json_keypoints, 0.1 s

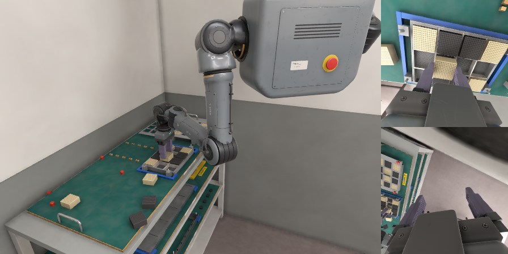R 560 -173 399, 0 0 -100, 0 -100 0, 94. L 293 401 66, 0 0 -100, 82 -57 0, 46. Base. Camera -725 455 656, 90 -15 -41, -18 -98 -3
{"right": {"points": [559.7, -173.2, 519.2, 559.6, -116.1, 399.2, 559.7, -230.1, 399.2]}, "left": {"points": [292.4, 401.6, 186.0, 320.1, 382.6, 66.1, 265.5, 420.1, 65.9]}, "base": [0.0, 0.0, 0.000]}

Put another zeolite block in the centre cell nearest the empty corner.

{"right": {"points": [559.9, -173.0, 519.1, 559.8, -116.0, 399.1, 559.9, -230.0, 399.0]}, "left": {"points": [292.5, 402.9, 184.0, 317.8, 385.6, 64.1, 268.1, 419.8, 63.9]}, "base": [0.0, 0.0, 0.001]}
